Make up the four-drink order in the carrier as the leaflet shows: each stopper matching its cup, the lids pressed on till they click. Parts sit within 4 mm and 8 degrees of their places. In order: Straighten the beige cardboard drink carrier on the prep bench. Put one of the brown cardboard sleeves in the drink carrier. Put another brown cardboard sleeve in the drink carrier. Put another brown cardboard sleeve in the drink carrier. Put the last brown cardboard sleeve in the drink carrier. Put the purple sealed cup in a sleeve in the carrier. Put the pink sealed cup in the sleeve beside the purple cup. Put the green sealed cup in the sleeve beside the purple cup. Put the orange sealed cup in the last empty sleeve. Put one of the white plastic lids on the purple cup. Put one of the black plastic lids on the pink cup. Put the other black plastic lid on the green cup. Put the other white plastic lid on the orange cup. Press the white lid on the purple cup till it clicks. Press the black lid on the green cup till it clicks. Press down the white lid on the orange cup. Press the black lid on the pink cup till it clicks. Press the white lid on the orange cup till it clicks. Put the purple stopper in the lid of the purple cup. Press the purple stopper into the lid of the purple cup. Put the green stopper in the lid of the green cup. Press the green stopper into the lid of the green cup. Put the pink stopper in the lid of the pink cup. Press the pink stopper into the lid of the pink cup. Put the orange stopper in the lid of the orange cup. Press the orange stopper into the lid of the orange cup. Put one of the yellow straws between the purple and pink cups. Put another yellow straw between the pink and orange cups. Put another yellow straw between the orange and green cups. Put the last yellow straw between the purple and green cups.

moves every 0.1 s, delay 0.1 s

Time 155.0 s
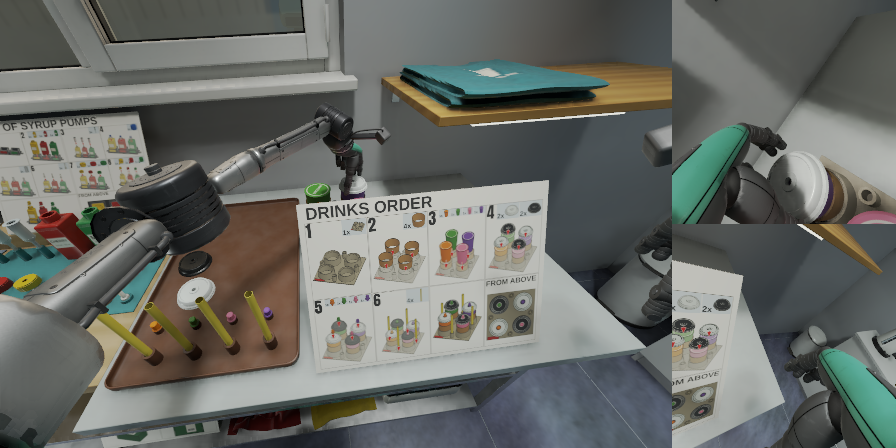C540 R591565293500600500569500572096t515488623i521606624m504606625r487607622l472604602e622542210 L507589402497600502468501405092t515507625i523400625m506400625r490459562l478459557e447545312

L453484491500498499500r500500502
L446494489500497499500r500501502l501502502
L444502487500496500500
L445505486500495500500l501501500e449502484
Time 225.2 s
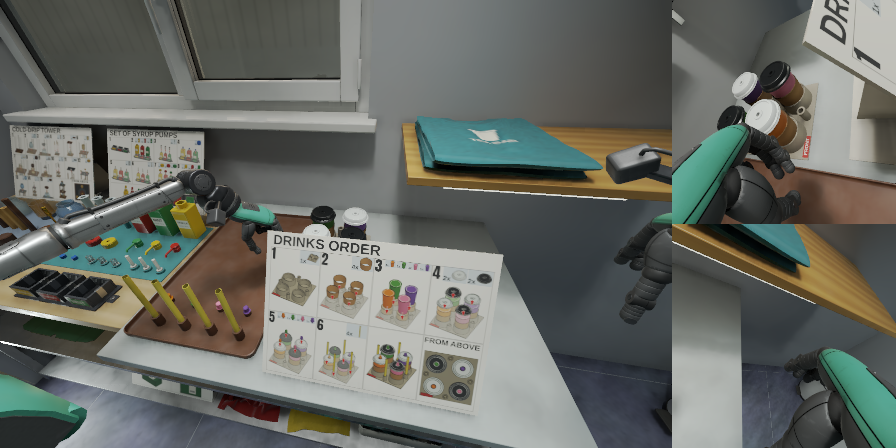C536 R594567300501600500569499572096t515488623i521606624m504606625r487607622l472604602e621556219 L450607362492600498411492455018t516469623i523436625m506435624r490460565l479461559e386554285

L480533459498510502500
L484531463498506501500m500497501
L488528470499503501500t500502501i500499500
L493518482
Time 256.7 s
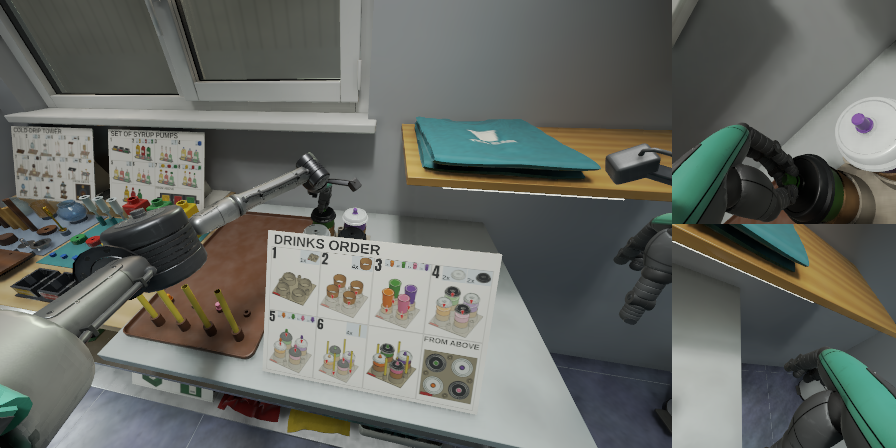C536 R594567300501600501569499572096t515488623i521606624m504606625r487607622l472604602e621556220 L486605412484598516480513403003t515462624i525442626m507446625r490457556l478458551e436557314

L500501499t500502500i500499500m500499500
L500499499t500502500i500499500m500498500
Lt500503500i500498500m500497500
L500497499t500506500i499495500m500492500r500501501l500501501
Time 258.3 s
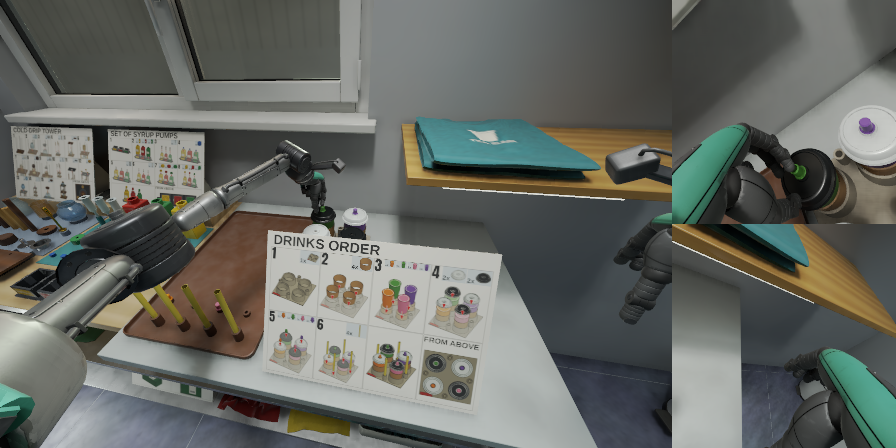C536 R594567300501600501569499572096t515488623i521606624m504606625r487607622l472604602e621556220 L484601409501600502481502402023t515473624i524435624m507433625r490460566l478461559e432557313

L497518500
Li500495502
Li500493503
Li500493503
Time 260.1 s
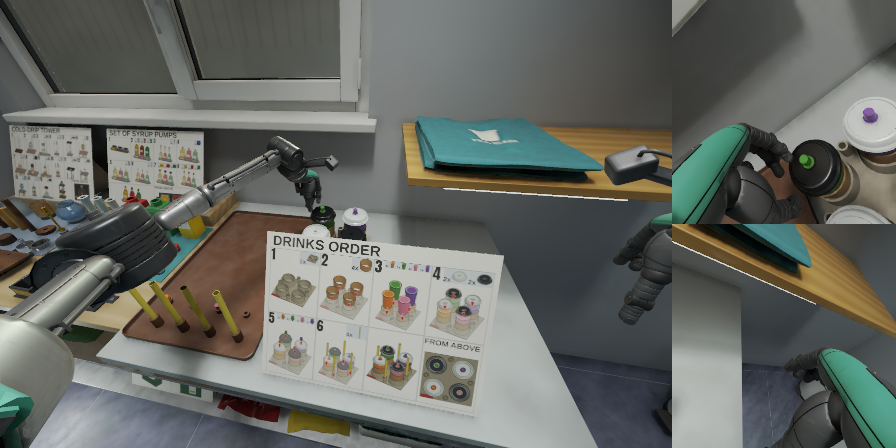C537 R594568300501600500569500572096t515488623i521606624m504606625r487607622l472604602e621556219 L478598404500600500478500402032t515473624i525421628m507433625r490460566l479461559e423555310

L465510463498517502500i499508498
L467512466498518502500
L470513469498518501500e463496475
L472512470498519501500
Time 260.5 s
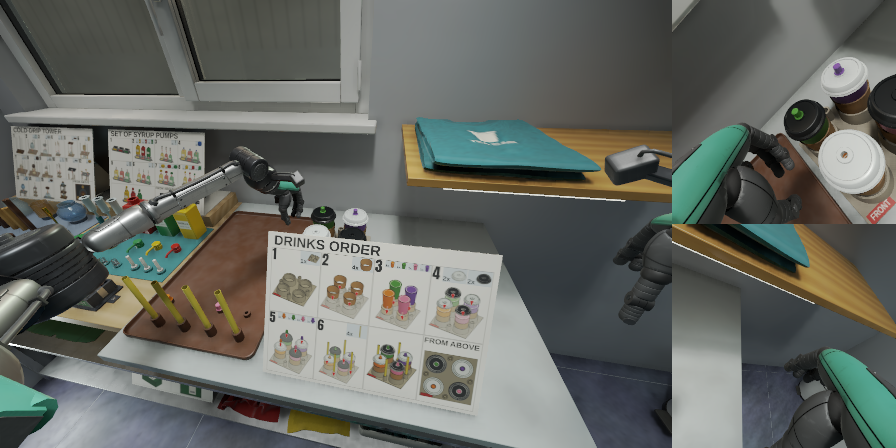C536 R594567300501600500569499572096t515488623i521606624m504606625r487607622l472604602e621556219 L464601390497600499458498409026t515474624i524432625m507433625r490460566l479461559e404557301

L472512470498519501500
L472513470498519502500
L473514471498518502500
L473514471498518502500
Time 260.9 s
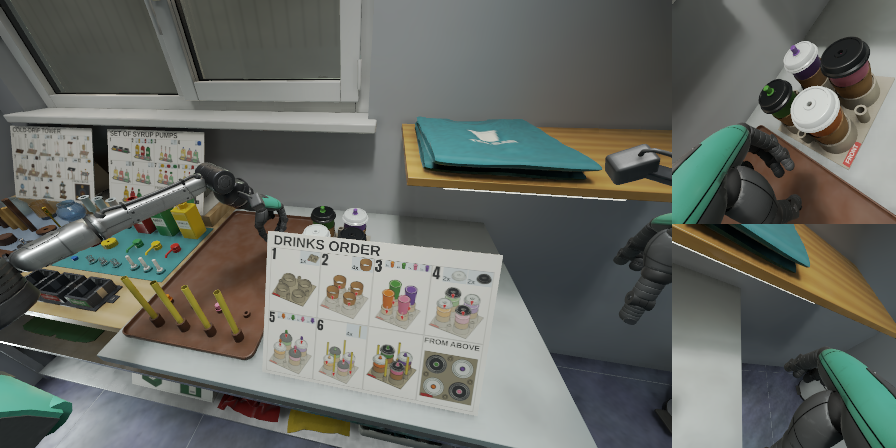C536 R594567300501600500569499572096t515488623i521606624m504606625r487607622l472604602e621556219 L453606377495600497436495423026t515474624i524433625m507433625r490460566l479461559e392555292

L473515471498518501500
L472515470497519501500
L470517468497519501500
L468518466498518502500
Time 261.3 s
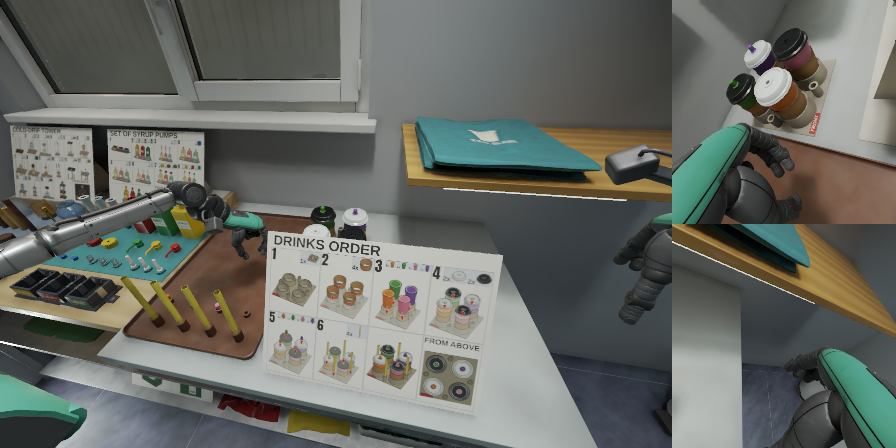C536 R594567300501600500569499572096t515488623i521606624m504606625r487607622l472604602e621556219 L441612365492600496419491442026t515474624i524433625m507433625r490460566l479461559e384552283

L467520464498516502500
L467520465498514501500
L471520469499510501500
L477519475
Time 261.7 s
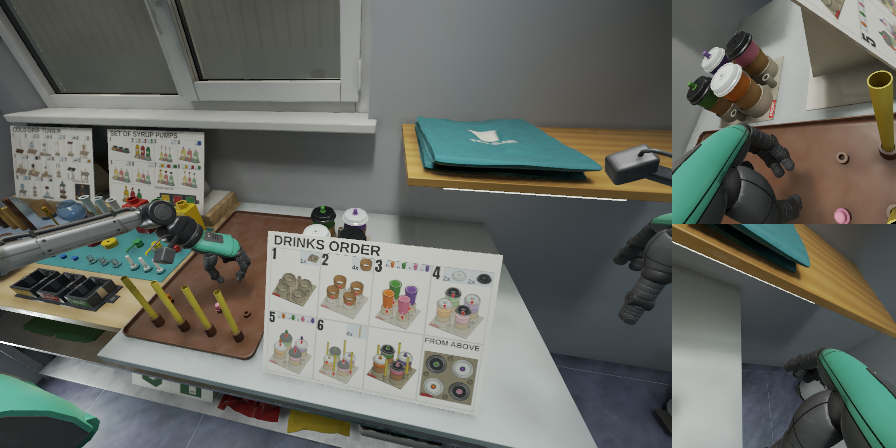C536 R594567300501600500569499572096t515488623i521606624m504606625r487607622l472604602e621556219 L428620351489599496408488462026t515474624i524433625m507433625r490460566l479461559e378547274

L486512485
L495504495499501500500
L500500500
hold
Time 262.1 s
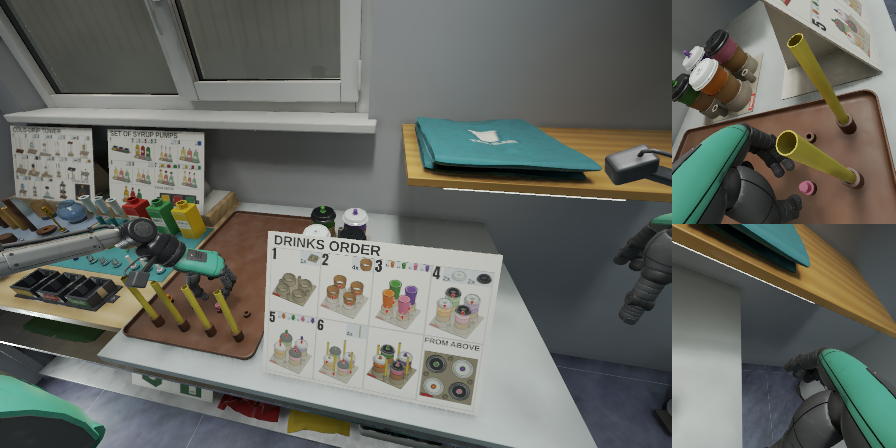C536 R594567300501600500569499572096t515488623i521606624m504606625r487607622l472604602e621556219 L421625344488599496407488467026t515474624i524433625m507433625r490460566l479461559e376543269

L500501500
L498503498
L497507497
L498513498
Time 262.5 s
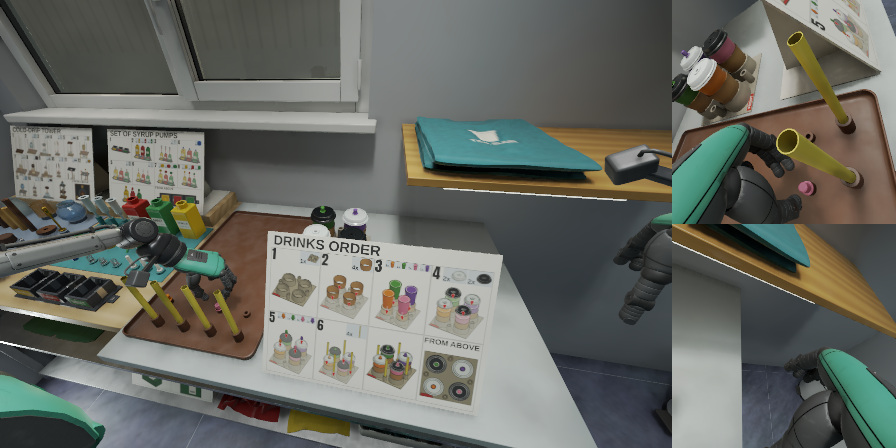C536 R594567300501600500569499572096t515488623i521606624m504606625r487607622l472604602e621556219 L421626344488599496406488467026t515474624i524433625m507433625r490460566l479461559e376543269

L500517499
L500518500
L499515500
L500509499
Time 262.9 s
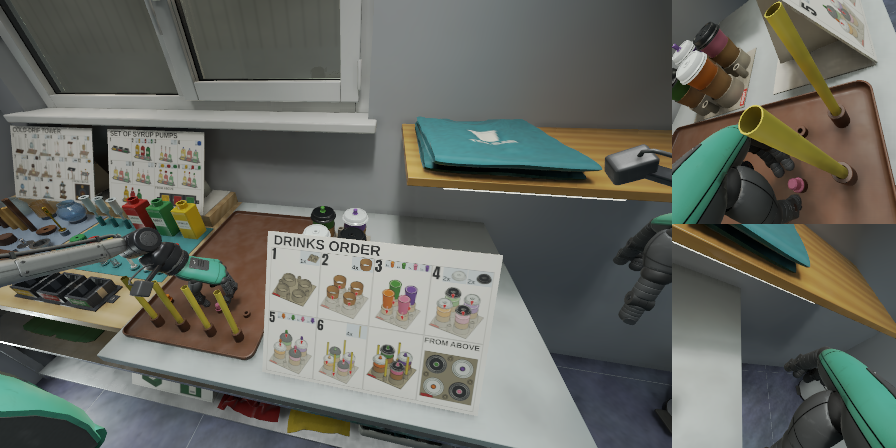C536 R594567300501600500569499572096t515488623i521606624m504606625r487607622l472604602e621556219 L420632344488599496406488467026t515474624i524433625m507433625r490460566l479461559e376545270

hold
L500500500
hold
Lt500499500i500502500m500502500
Lt500497500i500504500m500505500
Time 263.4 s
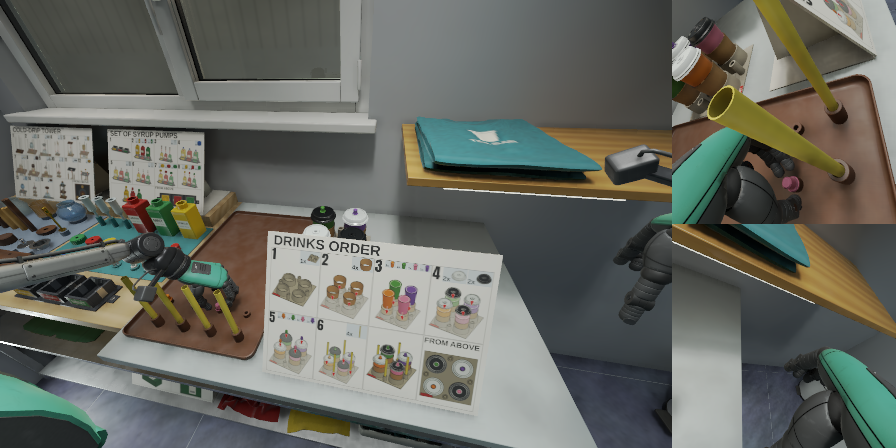C536 R594567300501600500569499572096t515488623i521606624m504606625r487607622l472604602e621556219 L420634344488599496406488467026t515474624i524433625m507433625r490460566l479461559e377546271

Li500504500
Lt500496500i500504500m500505500
Lt500497500i500504500m500505500
Lt500497500i500504500m500505500
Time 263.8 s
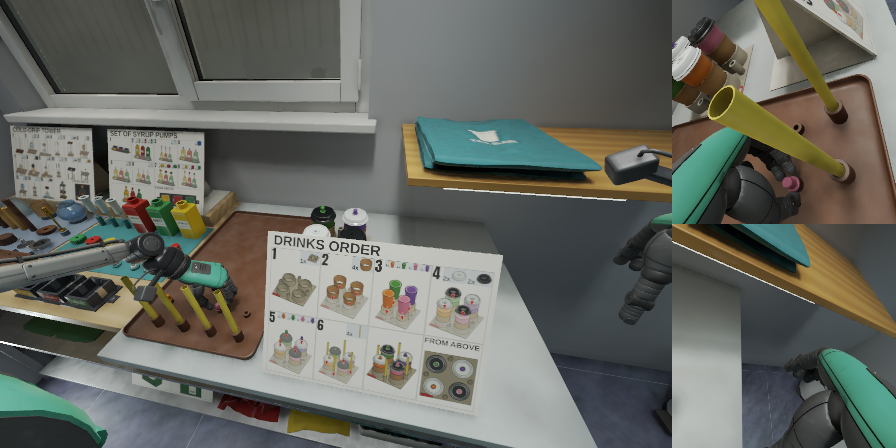C536 R594567300501600500569499572096t515488623i521606624m504606625r487607622l472604602e621556219 L420634344488599496406488467017t515470624i524438625m507438625r490460566l479461559e377546271

Lt500497500i500505500m500505500
Lt500496500i500505500m500505500
Lt500496500i500505500m499500500
Lt500501500i500505500
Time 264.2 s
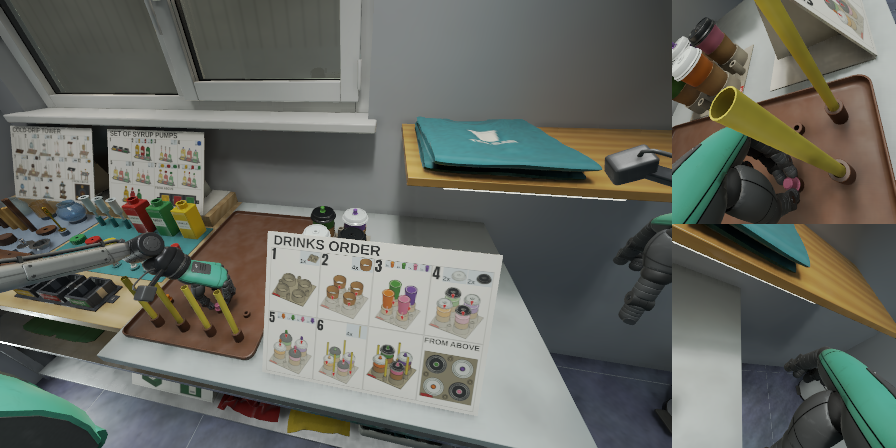C536 R594568300501600500569499572096t515488623i521606624m504606625r487607622l472604602e621556219 L420634344488599496406488467009t515467624i524443625m507442626r490460566l479461559e376546271

Lt500499500i500501500m500503499
Lt501494498i499502498m500505498r500500499l500500499
L500498500t501492498i499503498m500506498r500500497l500500497
L500490500t501492498
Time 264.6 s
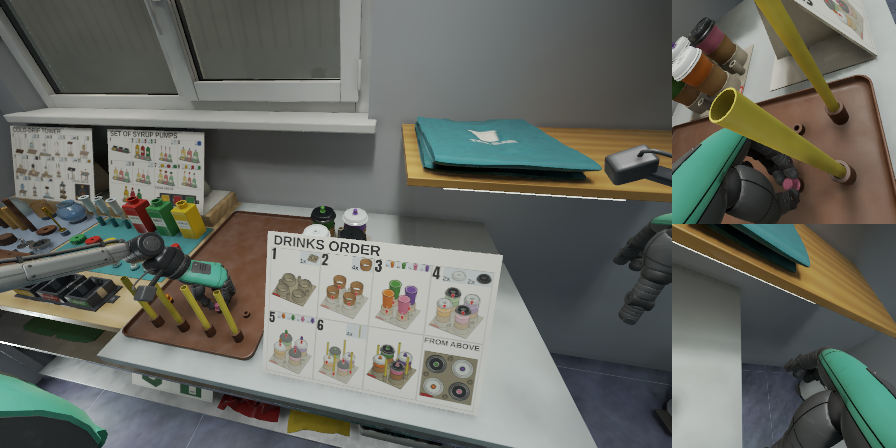C536 R594568300501600500569499572096t515488623i521606624m504606625r487607622l472604602e621556219 L420634344488599496406488467007t515466624i524444625m506443626r490460565l479461559e376546271

L501481501r500500497
L507475510i499504499r500500497l501499498
L515474520500499500500l501499498
L523474530500497499500r500500497l501499498
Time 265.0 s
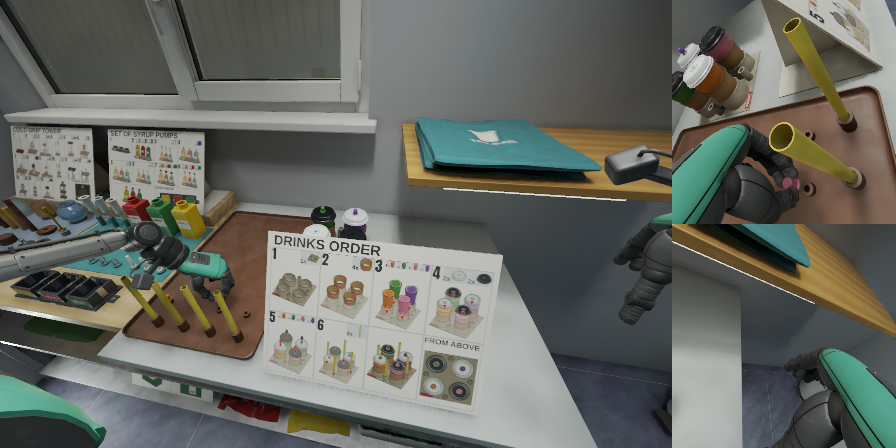C536 R594567300501600500569499572096t515488623i521606624m504606625r487607622l472604602e621556220 L422627346488599496406488467005t515465624i524444625m506445625r490460561l479460555e376545271

L529474536501495499500l500500498
L534473537501493499500r500499497l500500498e516514527
L536473536501492499500
L538472533501491498500t500493498l500499498
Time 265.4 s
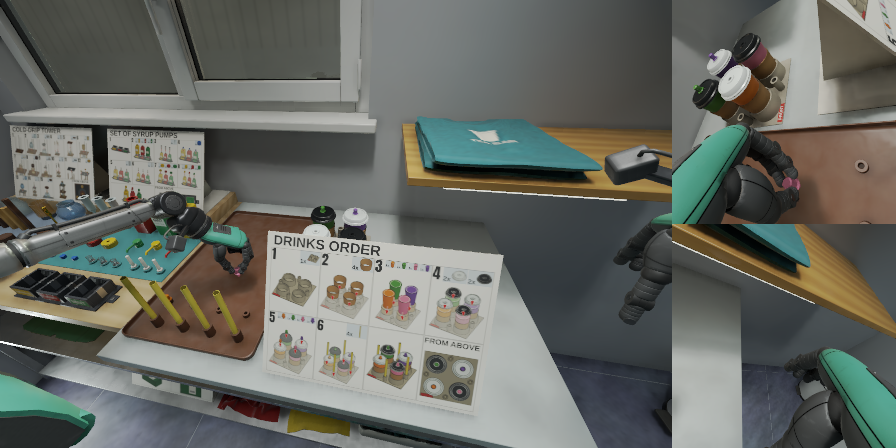C536 R594567300501600500569499572096t515488623i521606624m504606625r487607622l472604602e621556219 L435616360490599496409489460005t515465624i524444625m506445625r490460558l479459553e381551279

L539473530501490498500r500499499
L541473528502489498500t500494498
L543474526502489498500r500499499
L546474522502489498500
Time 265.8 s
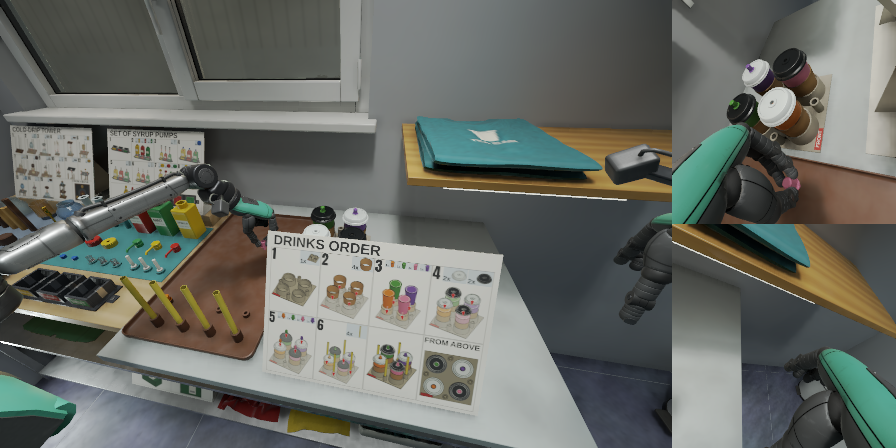C536 R594567300501600500569499572096t515488623i521606624m504606625r487607622l472604602e621556219 L451605373493600496416492447005t514465624i524445625m506445625r490458557l478459551e390554290

L547476519502488498500t501492497i499504498r499499499
L550482516502488498500t501491497i499505498m500504498e526498522
L553490514502488498500t501492498i499504499
L555496510502489498500t501491498r500499499
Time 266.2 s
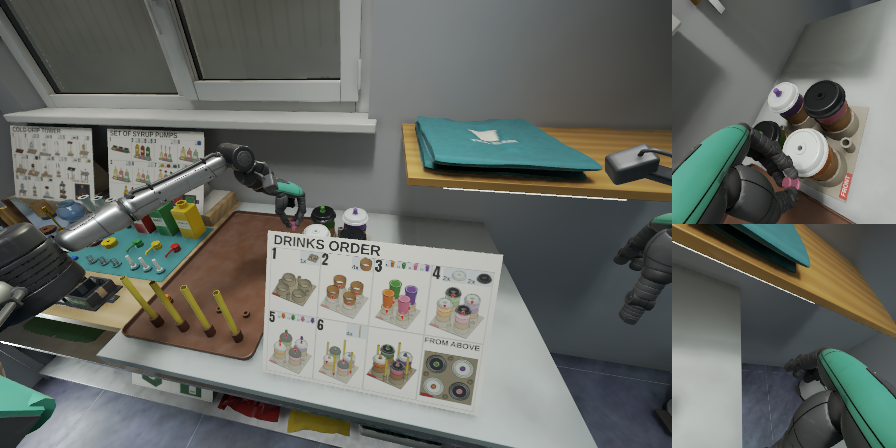C536 R594567300501600500569499572096t515488623i521606624m504606625r487607622l472604602e621556219 L471596380496600497425495434005t514465623i524445625m506445625r490458556l478458551e401555300

L556501506502490498500i499505498m500505498
L557503502502491498500
L556504499501492498500t501491497
L548508497m499505498
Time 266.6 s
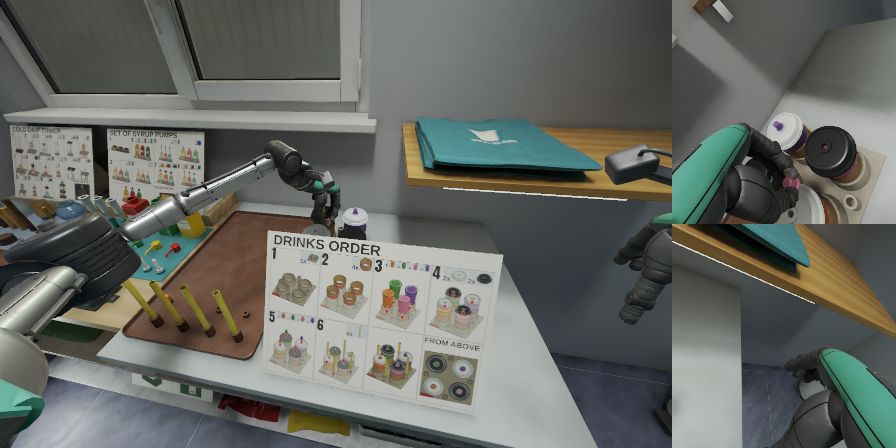C536 R594567300501600500569499572096t515488623i521606624m504606625r487607622l472604602e621556219 L495597382499600499435499424005t514465624i524445625m507445625r490457556l478458551e415556307

L537511497
L521509497
Lt501494498i499503499m500503498
L500500500501499500500
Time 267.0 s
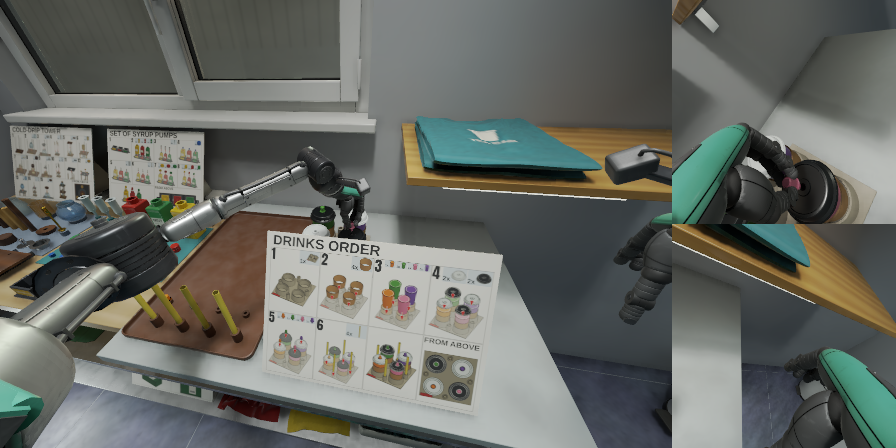C536 R593567300501600500569499572096t515488623i521606624m504606625r487607622l472604602e621556219 L507600381500600500437499422005t514465624i524445625m506445625r490457556l478458551e425559311

L499500500
hold
hold
L501502499501500501500
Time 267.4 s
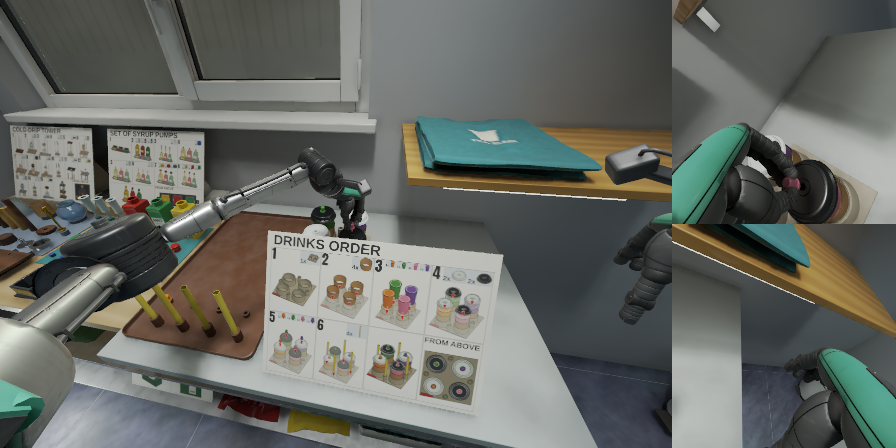C536 R594567300501600500569499572096t515488623i521606624m504606625r487607622l472604602e621556219 L508600381500600500438500422005t515465624i524444625m506445625r490457556l478458551e426559311

L501505498502500503500e501497501
L501506499
L500504501
L500504501
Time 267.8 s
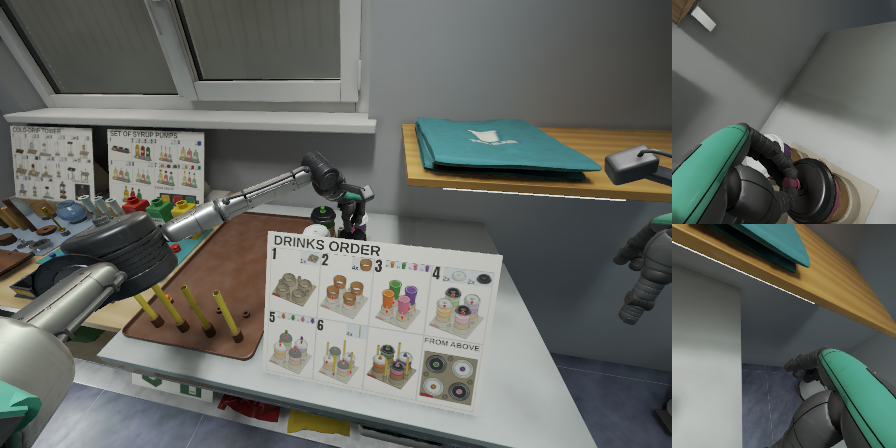C536 R594568300501600500569499572096t515488623i521606624m504606625r487607622l472604602e621556219 L508602381497600502438500422005t515465624i524444625m506445625r490457556l478458551e426558311

L500503501
L500502501
L499502501
L499503501
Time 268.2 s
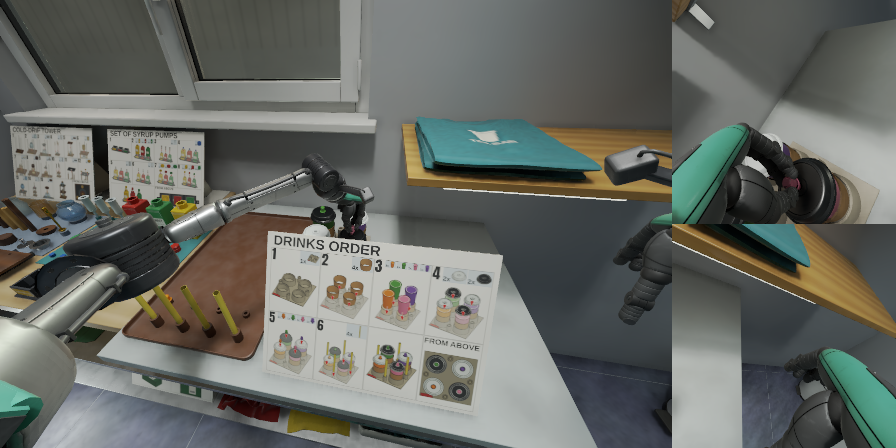C536 R594568300501600500569499572096t515488623i521606624m504606625r487607622l472604602e621556219 L508603382497600502438500422005t515465624i524445625m506445625r490457556l478458551e426559311

L499505501
L500507500t501492498i499504499m500504499
L499509500t501491498
Lt501490497
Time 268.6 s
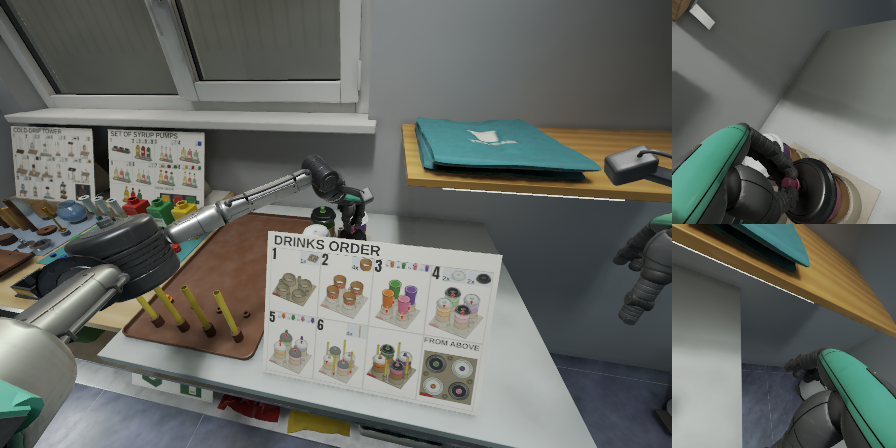C536 R594568300501600500569499572096t515488623i521606624m504606625r487607622l472604602e621556220 L508603382497600503438501422005t514465624i523445625m506446624r490457556l478458551e426559311

hold
hold
L499505500
L499501500
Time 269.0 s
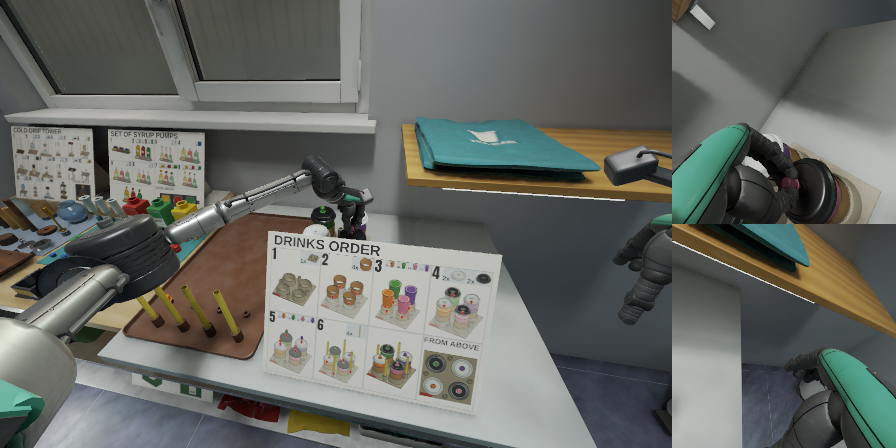C536 R594568300501600500569499572096t515488623i521606624m504606625r487607622l472604602e621556220 L508604382498600503437501422004t515465624i523445625m506446624r490457556l478458551e426559311

L500498500
L500496499
L500495497
L500496495
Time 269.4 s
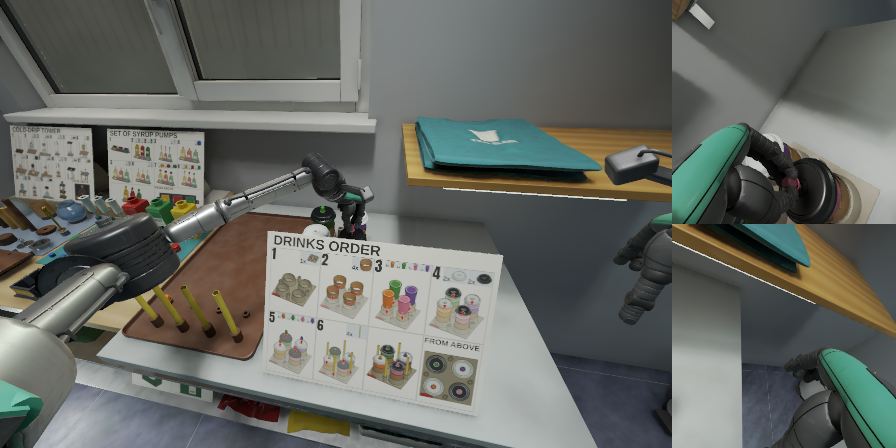C536 R594568300501600500569499572096t515488623i521606624m504606625r487607622l472604602e621556219 L508603381497600502438500422005t515465624i523445625m507445625r490457556l478458551e426559311

hold
L500501499
L500502501
L500503502
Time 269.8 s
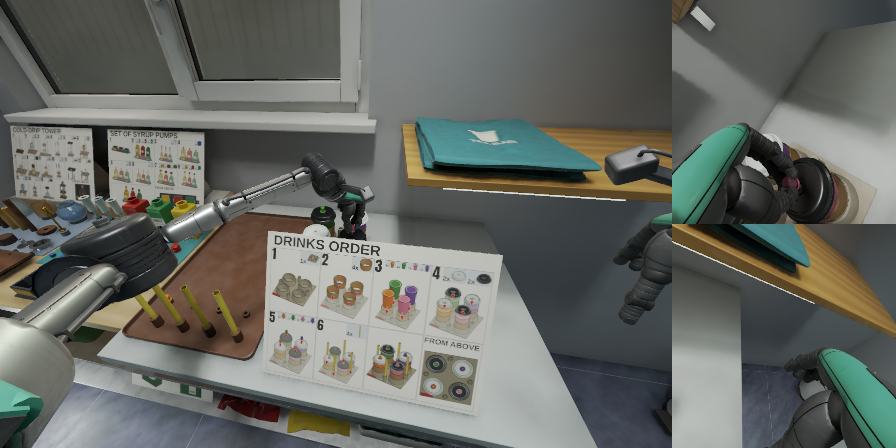C536 R594567300501600500569499572096t515488623i521606624m504606625r487607622l472604602e621556219 L508602381497600502438500422005t515465624i523445625m507445625r490457556l478458551e426559311

L499502502
L499502501
L499503501i499505498m499505498
L500504501
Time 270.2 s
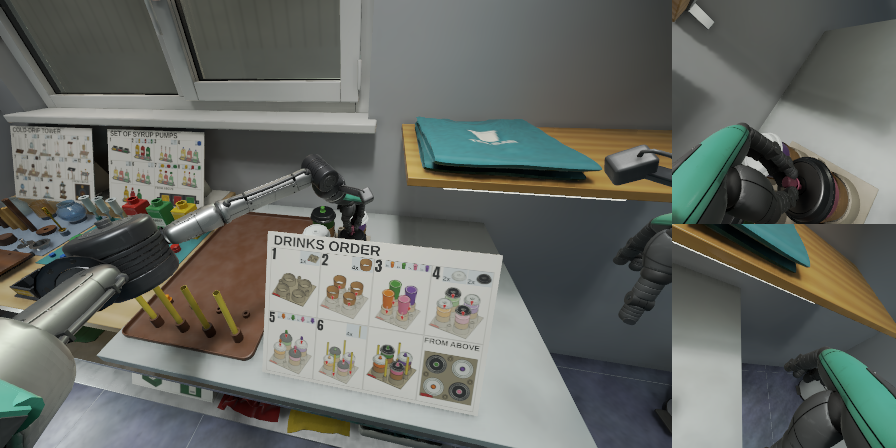C536 R594568300501600500569499572096t515488623i521606624m504606625r487607622l472604602e621556219 L508603381497600502437500422005t515465624i523445625m507445625r490457556l478458551e426559311

L500505500
L499507499
L499507499
hold
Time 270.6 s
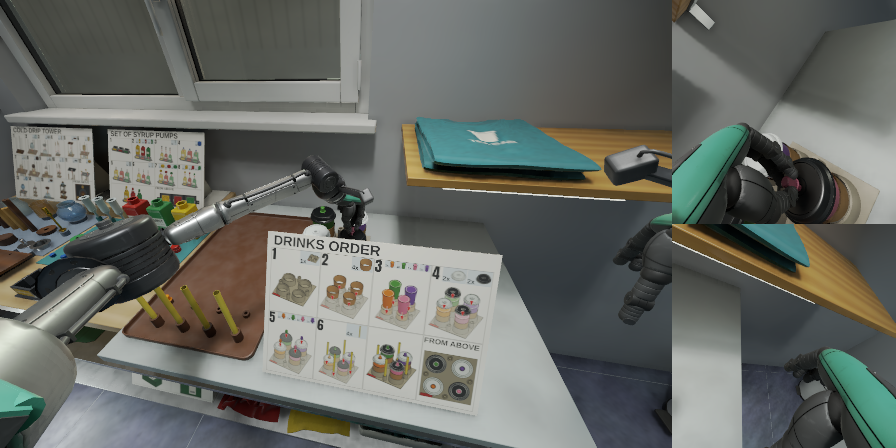C536 R594568300501600500569499572096t515488623i521606624m504606625r487607622l472604602e621556220 L508604382497600503437501422004t514464623i524445625m506445625r490457556l478458551e426559311

hold
L499503500
L499499499
L499498499503500500500
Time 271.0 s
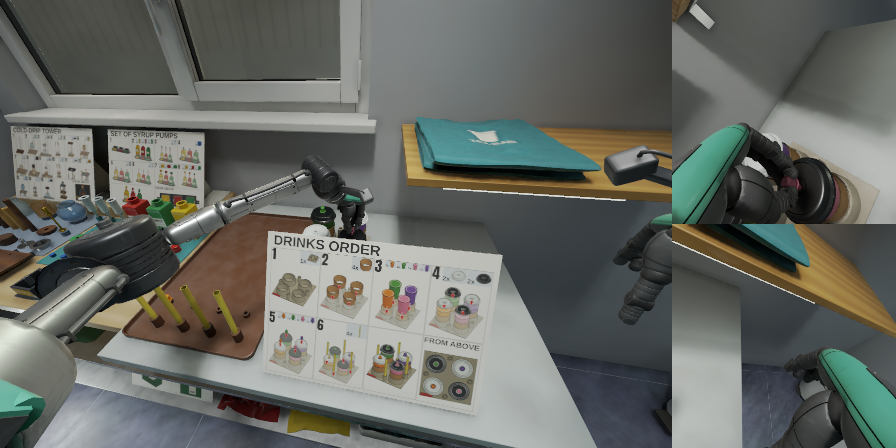C536 R594568300501600500569499572096t515488623i521606624m504606625r487607622l472604602e621556220 L508603382497600502437500422004t515464623i524445625m506445625r490457556l478458551e426559311

L499497498508500499500
L499498498510500498500t501495499i500503499m500503499
L500498497510500498500
hold
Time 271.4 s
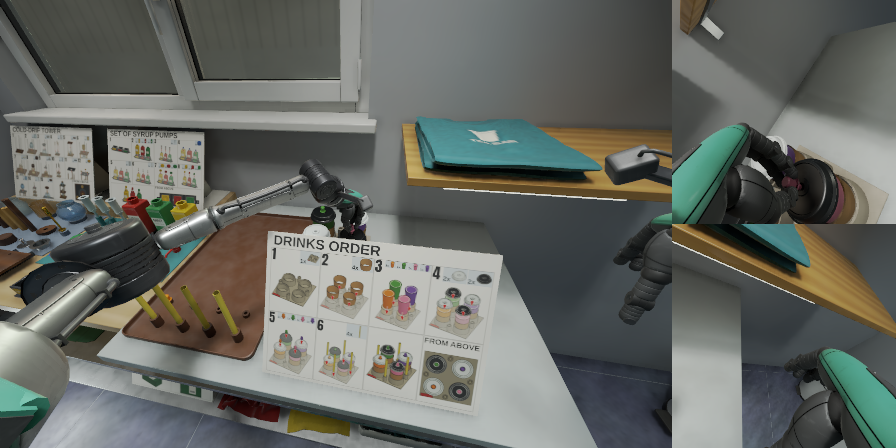C536 R594567300501600500569499572096t515488623i521606624m504606625r487607622l472604602e621556219 L508603381499599512438509422005t515465624i524445625m506445625r490457556l478458551e423560310

L501500500503500499500
Lt500493498m500504498
L500500500500500500500
hold
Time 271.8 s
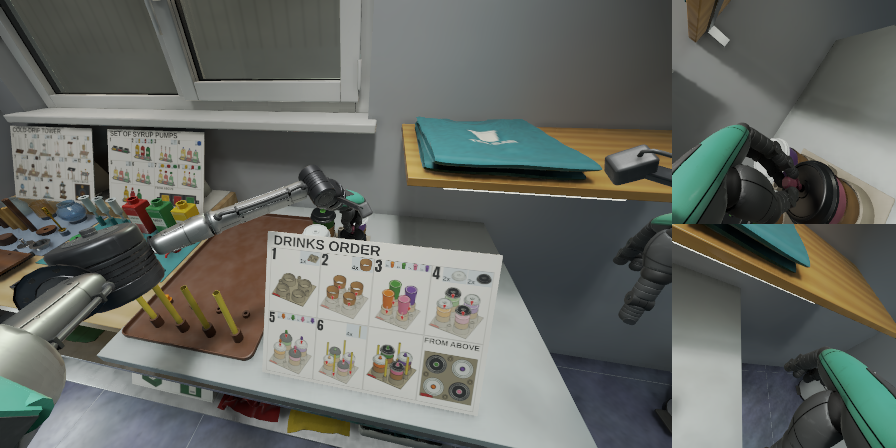C536 R594568300501600500569499572096t515488623i521606624m504606625r487607622l472604602e621556219 L508603381500599517438513423005t515465624i524445625m506445625r490457556l478458551e421561309

hold
L500500499499500502500
L501501499498500503500
L501501500
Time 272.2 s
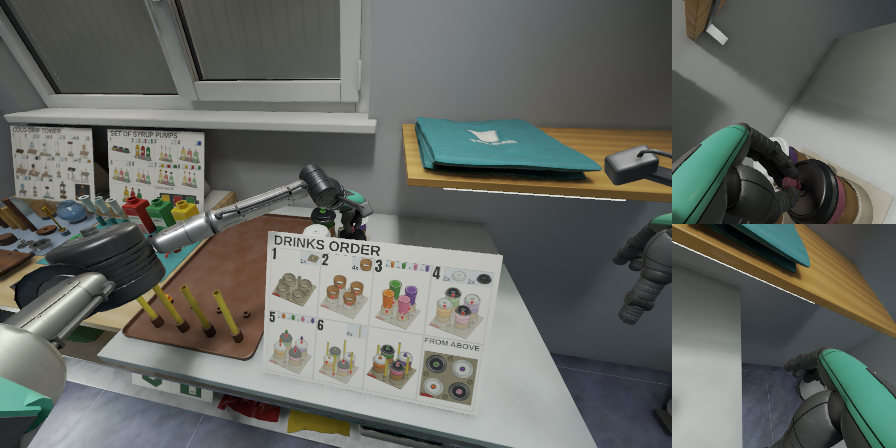C536 R594568300501600500569499572096t515488623i521606624m504606625r487607622l472604602e621556219 L508603381498599516437511423005t515465624i524445625m506445625r490457556l478458551e421561309

L500501500t501492498i499504499
L500501500m500504498
hold
hold
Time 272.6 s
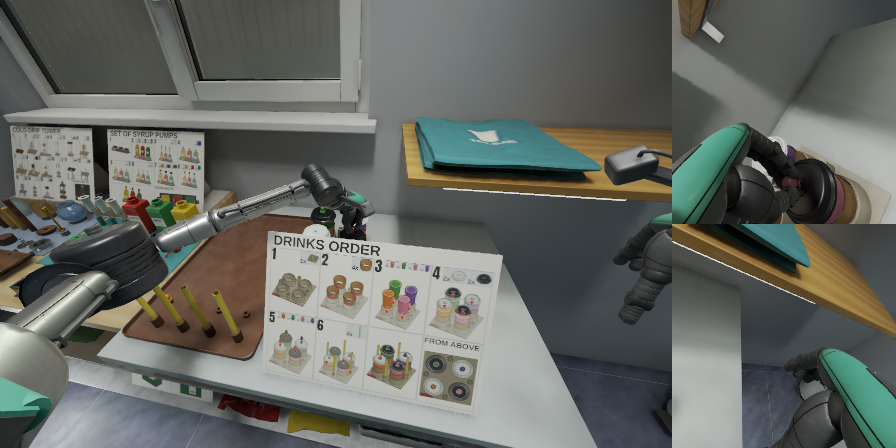C536 R594568300501600500569499572096t515488623i521606624m504606625r487607622l472604602e621556219 L508603381497599515437510423005t515465624i524445626m506445625r490457556l478458551e422561309

hold
L500500500
L500501500
L500502500
L500503500500500501500
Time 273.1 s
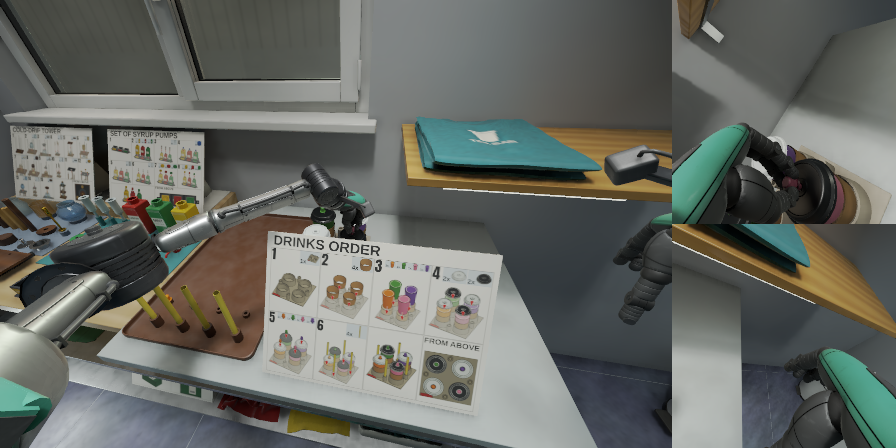C536 R594568300501600500569499572096t515488623i521606624m504606625r487607622l472604602e621556219 L508603381497599515437510423005t515465624i524445626m506445625r490457556l478458551e422561309

L500505500
L499508500t501490497i499504498m500505498
L499508500t501489497i499505498
hold
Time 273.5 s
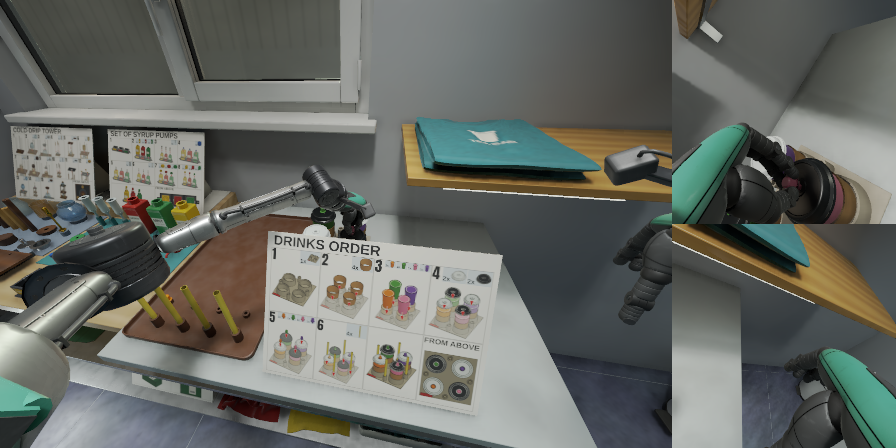C536 R594568300501600500569499572096t515488623i521606624m504606625r487607622l472604602e621556220 L508604381497599515437510423004t515465624i524445625m506446625r490457556l478458551e423561310

hold
L499510500
L499513500
L499515500
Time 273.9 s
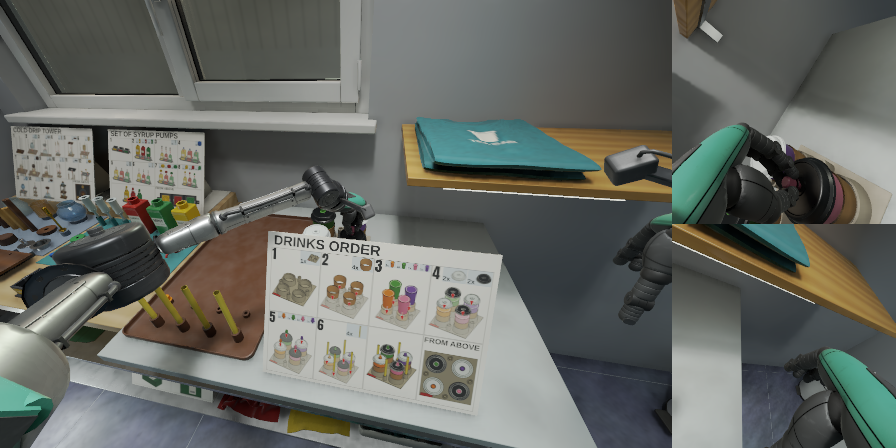C536 R594568300501600500569499572096t515488623i521606624m504606625r487607622l472604602e621556220 L508605381497599516437510423004t515464624i525445625m506446625r490457556l478458551e423561310

L499515500
L499514500
hold
L499512500
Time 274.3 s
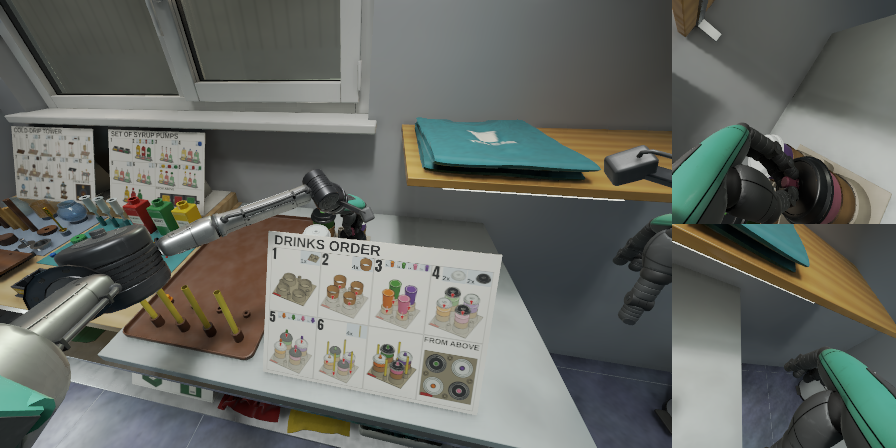C536 R594567301501600501569499572096t515488623i521606624m504606625r487607622l472604602e621556220 L508606382497599516437511423004t515464624i525445625m506446625r490457556l478458551e423562310

hold
Lt501492498i498504499m500504499
L499508500t500497499i499501499m500501499
L499504500t500501500i500499500m500499500e499497501
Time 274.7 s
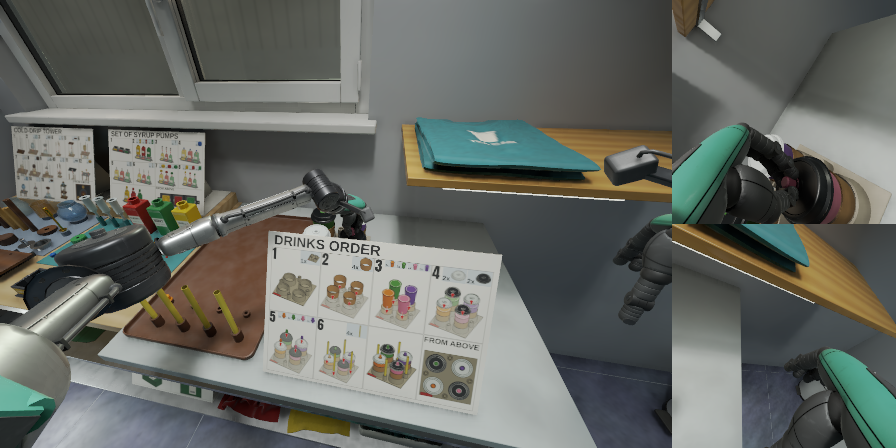C536 R594567301501600500569499572096t515488623i521606624m504606625r487607622l472604602e621556220 L508606382497599516437511423004t515464624i524445625m506446625r490457556l478458551e423562310

L500502500t500502500m500499500
L500499500t500503500i500498500m500498500
L500498499t500503500i500498500m500498500
L500497499t500506500i500492500m500493500r500501501l500501501
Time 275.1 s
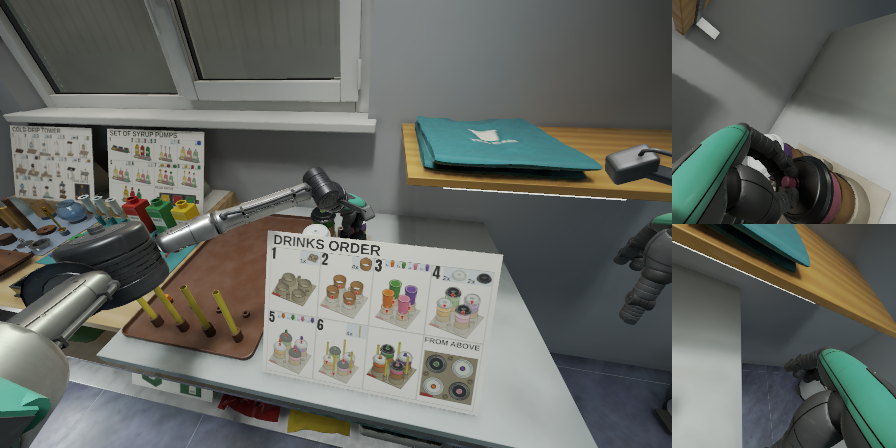C536 R594567300501600500569499572096t515488623i521606624m504606625r487607622l472604602e621556219 L508606381496599515437509423007t515466624i524443625m506444625r490457556l478458551e423561309

L500491500497500499500t500506500i500491500m500489500r500501502l500501504
L499485500494500498500r500502506l500501503
L495486499492500498500m500496500r500501504l501501506
L490492497491501498500i499499500r500503504l501501504
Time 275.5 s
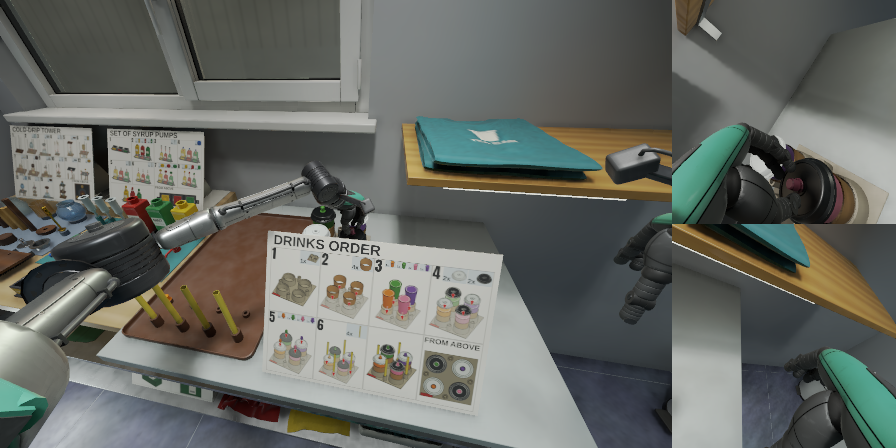C536 R594567300501600500569499572096t515488623i521606624m504606625r487607622l472604602e621556219 L508602381498599511437507422023t514472624i524435625m507433625r490458559l478460554e423559310

L488498496493500498500r500502503l501501504
L490502497495500499500r500501503l500500502
L494508498
L497510500r500499502l500500501
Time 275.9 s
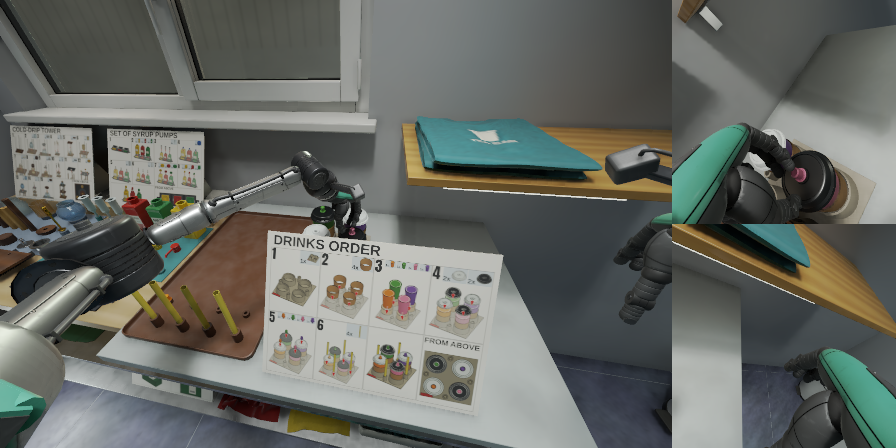C536 R594567300501600500569499572096t515488623i521606624m504606625r487607622l472604602e621556219 L504601379500600501437501422025t514473624i523434625m507433625r490461564l479461559e421559309

L498513500
L498517500m500501501
L497520500
L496521500
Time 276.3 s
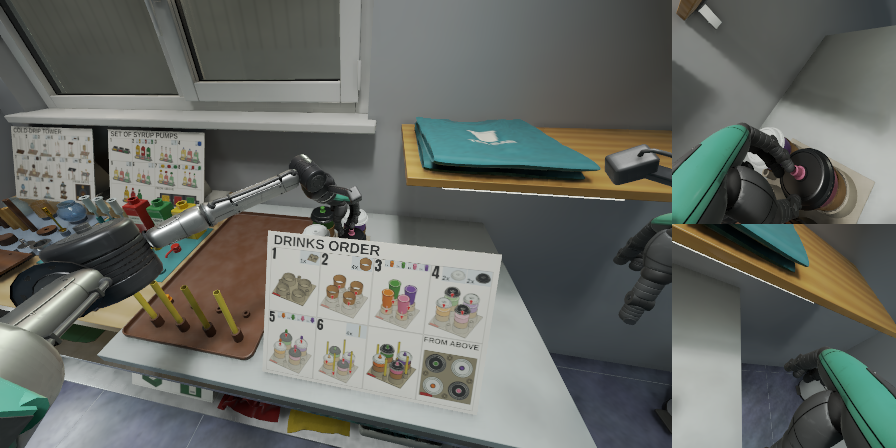C536 R594567301501600501569499572096t515488623i521606624m504606625r487607622l472604602e621556220 L504602380501600502437502422024t514473624i523435624m507433625r490460565l478461560e420560310

Li501497502
hold
Li501496503
hold
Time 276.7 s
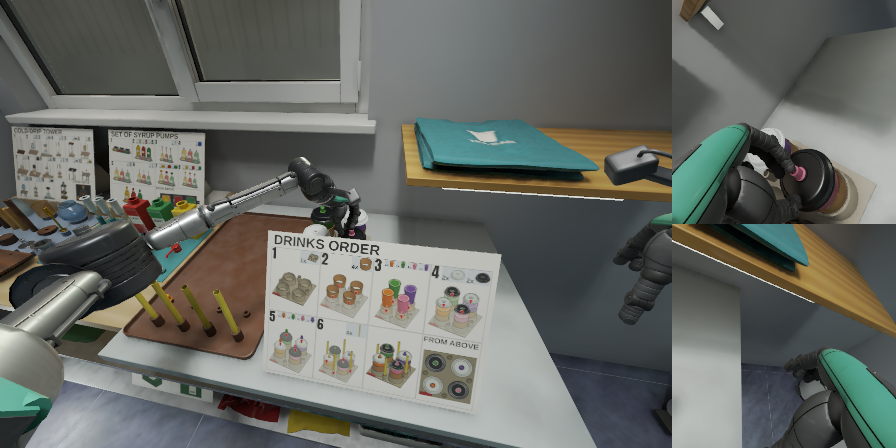C536 R594567301501600501569499572096t515488623i521606624m504606625r487607622l472604602e621556220 L504603381503600503437504422023t514473624i524436624m506434626r490460565l478461560e420560310

L496518499i500494503m500499500
L496504499i500493503
L493490500t501501500i500493502
L477485501i500494501e485489497
L459485500499501501500i500500499e471489490
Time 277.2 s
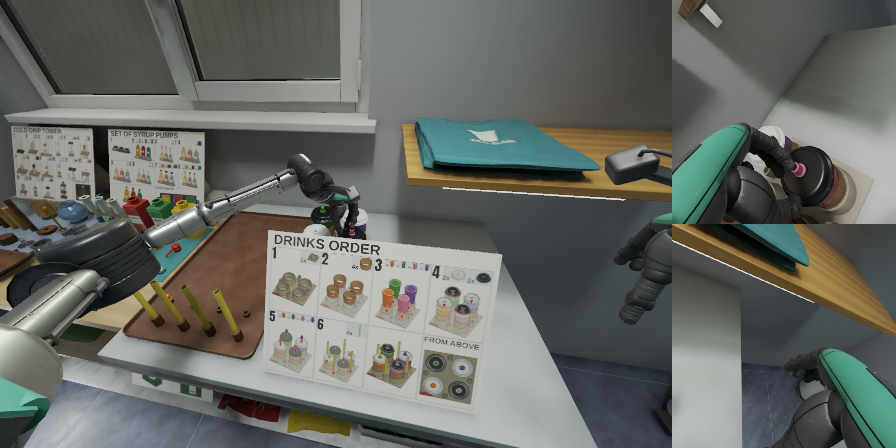C536 R594567300501600500569499572096t515488623i521606624m504606625r487607622l472604602e621556220 L502601379500600501437501422026t515473624i524430627m507433626r490460565l478461560e420559309

L445494496499502501500i500503499e463492483
L442500495499503501500i500504499
L442505495499503501500
L443507495499504501500
